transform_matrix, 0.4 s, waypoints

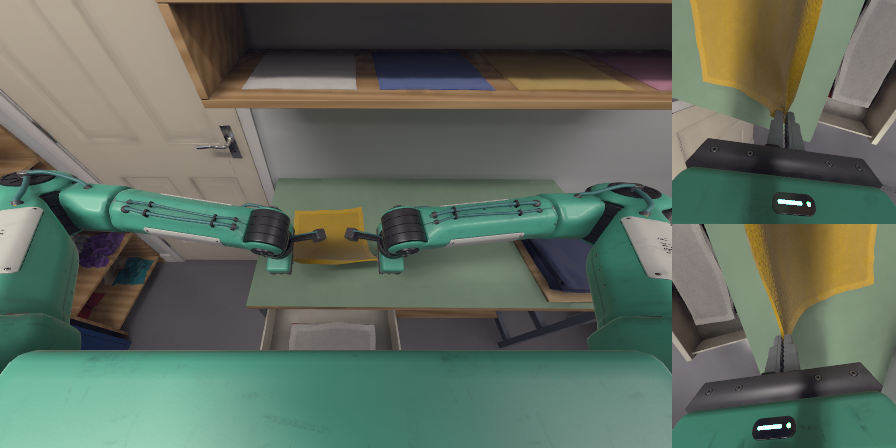R 427 -122 993, 26 0 -97, 97 -1 26, 2. L 427 125 991, 26 0 -96, -96 0 -26, 4. Base. Head 0 52. Camera 131 0 1527, 61 0 -79, 0 -100 0
right matrix: 0.010 0.966 0.258 0.427 1.000 -0.010 0.002 -0.122 0.004 0.258 -0.966 0.993; gripper: 0.002
left matrix: 0.000 -0.965 0.263 0.427 -1.000 0.000 0.001 0.125 -0.001 -0.263 -0.965 0.991; gripper: 0.004
base: 0.000 0.000 0.000
head: 0.000 0.908

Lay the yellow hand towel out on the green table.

right matrix: -0.065 0.998 -0.022 0.480 0.998 0.065 0.003 -0.109 0.004 -0.022 -1.000 0.918; gripper: 0.000
left matrix: 0.065 -0.998 -0.015 0.461 -0.998 -0.065 -0.002 0.139 0.001 0.015 -1.000 0.917; gripper: 0.006
